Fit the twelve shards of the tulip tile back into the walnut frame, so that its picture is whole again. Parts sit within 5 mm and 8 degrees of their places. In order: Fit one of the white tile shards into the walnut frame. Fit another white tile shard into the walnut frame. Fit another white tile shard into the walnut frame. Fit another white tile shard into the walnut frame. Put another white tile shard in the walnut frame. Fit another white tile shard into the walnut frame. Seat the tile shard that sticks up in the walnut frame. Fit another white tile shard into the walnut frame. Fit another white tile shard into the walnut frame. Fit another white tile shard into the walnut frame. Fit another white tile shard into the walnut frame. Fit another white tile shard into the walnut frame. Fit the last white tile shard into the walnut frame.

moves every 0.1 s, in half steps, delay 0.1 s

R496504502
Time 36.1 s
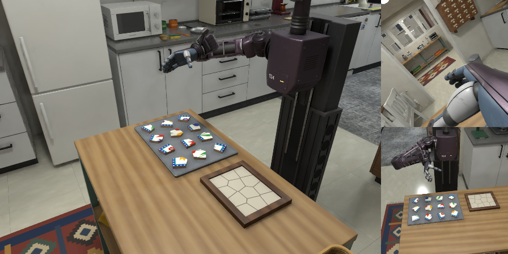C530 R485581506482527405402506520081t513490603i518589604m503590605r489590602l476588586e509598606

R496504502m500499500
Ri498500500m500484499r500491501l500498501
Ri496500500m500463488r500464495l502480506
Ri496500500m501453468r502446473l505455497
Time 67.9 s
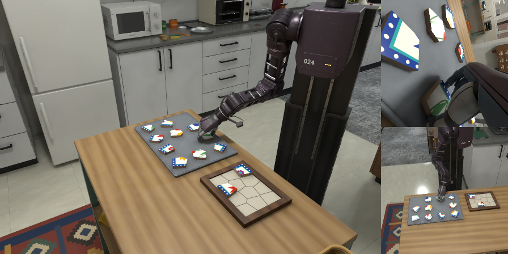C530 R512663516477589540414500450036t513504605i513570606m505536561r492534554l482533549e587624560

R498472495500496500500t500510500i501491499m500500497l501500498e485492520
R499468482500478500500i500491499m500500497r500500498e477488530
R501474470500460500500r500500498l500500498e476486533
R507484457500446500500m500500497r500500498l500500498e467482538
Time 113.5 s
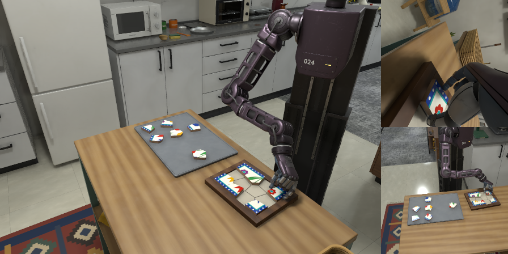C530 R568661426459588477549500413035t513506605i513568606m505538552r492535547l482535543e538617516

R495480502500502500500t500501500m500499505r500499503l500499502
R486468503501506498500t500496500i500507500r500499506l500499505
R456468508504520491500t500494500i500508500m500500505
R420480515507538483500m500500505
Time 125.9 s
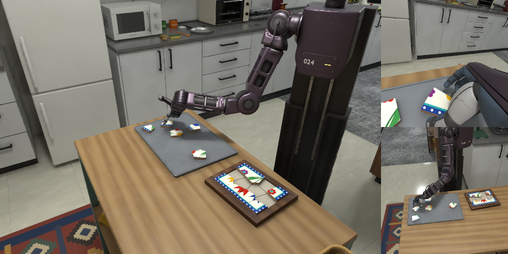C530 R469657546453587512525501597038t512504604i512574605m505536562r492534555l482533550e549623514

hold
R496504500
hold
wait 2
R496506500
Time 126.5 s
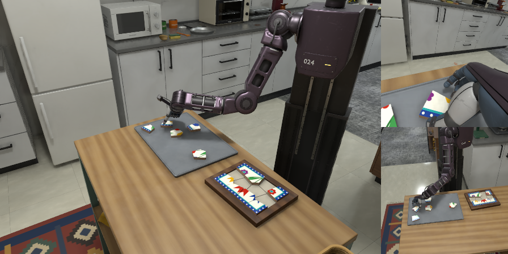C530 R469658547453587513526500596038t512504604i512574605m505536562r492534555l482533550e549622514

hold
hold
hold
R496520500e516502481
R497534501502502501500e517500474
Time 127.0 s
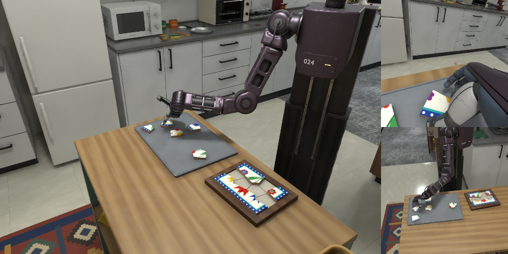C530 R469659546453587513526500596038t512504604i512574605m505536562r492534555l482533550e549622513

R497536501e518500473
R497528501500500500500t500506500i500494500e516500476
Rt500512500i500488500
Ri500488500
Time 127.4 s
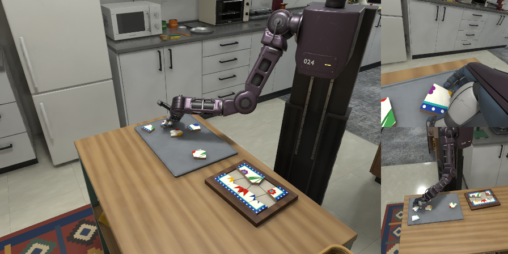C530 R469664546453587513527500596028t512511604i512567605m505536562r492534555l482533550e548621511

Rt500510500i500489500
Rt501501500i501497500
Rt501506499i501493499m500500498r500500499l500501499
R496502500t501509499i502491498m500500497r500500497l501500498
R496488500e519500473
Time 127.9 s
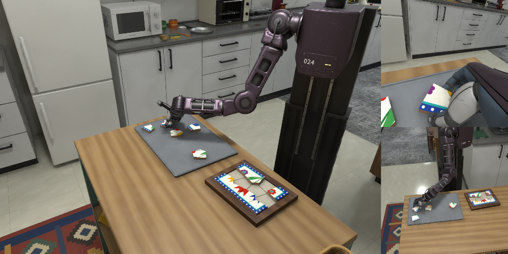C530 R469663546453587513527500596027t512511605i512565605m505536561r492534554l482533549e548621511

R497472497500496500500t501512499i501489499m500500497l501500498e523498460
R503470486500480500500i501490499m500500497r500500498l501500498e544506462
R509476473500460500500r500500498e568522487
R511484461502446501500i501489498m500500497r500500498l500500498e586538527
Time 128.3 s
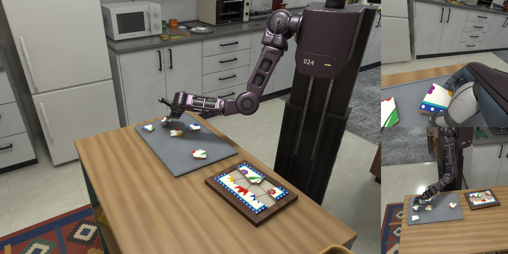C530 R470657543452587507514500599026t513512605i513565606m506536557r492533551l483533546e553622507

R512492455500438500500e588542564
R514500450500434500500t501510498m500500498r500500498l500500498e585536573
R515500448500434500500e574526578
R516502446498434499500m500501498r500501498l500501499e565518578
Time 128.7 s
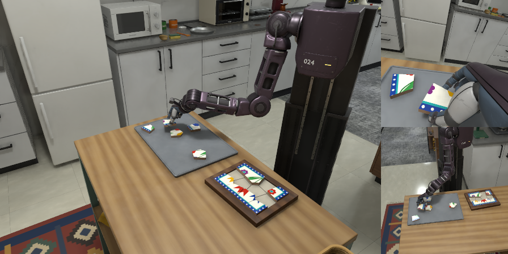C530 R473656533453587487471499596027t513511604i513565605m506536555r492533549l482533544e566629522

R516502446498434499500e554510574
R516502444498434499500e546504566
R517500442498434499500e533498578
R517498442500432500500t500511499r499501499l500501499e513488607
